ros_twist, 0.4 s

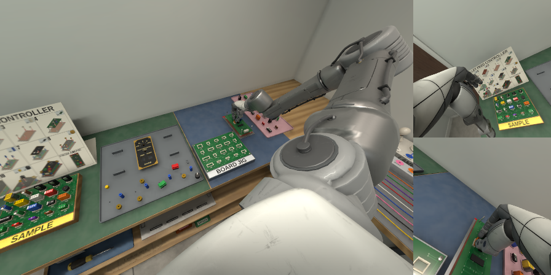R 520 -596 55, 6 -2 -100, 97 -24 7, 0, tips 17 39 134, 17 61 135, 7 47 77, -11 44 68. L 581 344 417, 0 0 -100, -100 0 0, 104, tips 9 10 133, 25 -112 135, 6 -113 135, -11 -113 131. Base. Head -39 48. Camera 116 -51 636, 51 -42 -75, -63 -77 0

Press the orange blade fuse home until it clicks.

right_twist: {linear: {x: -0.004, y: 0.001, z: -0.006}, angular: {x: 0.02, y: 0.07, z: 0.00}}
right_gripper: {position: 0.014}
right_thumb: {thumb_x: 0.000, thumb_y: -0.005, thumb_z: 0.000}
right_index: {index_x: 0.000, index_y: 0.004, index_z: -0.001}
right_middle: {middle_x: 0.000, middle_y: 0.000, middle_z: 0.002}
right_ring: {ring_x: 0.000, ring_y: 0.000, ring_z: 0.003}
left_twist: {linear: {x: -0.004, y: 0.001, z: 0.002}, angular: {x: 0.00, y: 0.00, z: 0.00}}
left_gripper: {position: 0.104}
left_thumb: {thumb_x: 0.000, thumb_y: 0.000, thumb_z: 0.000}
left_index: {index_x: 0.000, index_y: 0.000, index_z: 0.000}
left_middle: {middle_x: 0.000, middle_y: 0.000, middle_z: 0.000}
left_ring: {ring_x: 0.000, ring_y: 0.000, ring_z: 0.000}
cmd_vel: {linear: {x: 0.000, y: 0.000}, angular: {z: 0.000}}
head: {pan: 0.00, tilt: 0.00}
